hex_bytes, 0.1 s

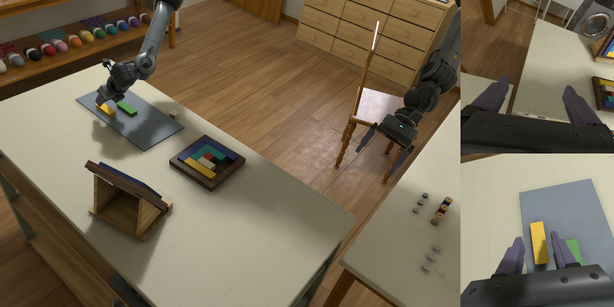R -387 864 1182, -47 78 41, 65 0 76, 47. L 475 687 760, -54 64 -54, -77 -13 62, 94. Base. Camera 939, 7 68 73, 100 -10 0

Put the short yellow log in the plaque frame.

7F17F78278008008007EA800800800800800800000800800800
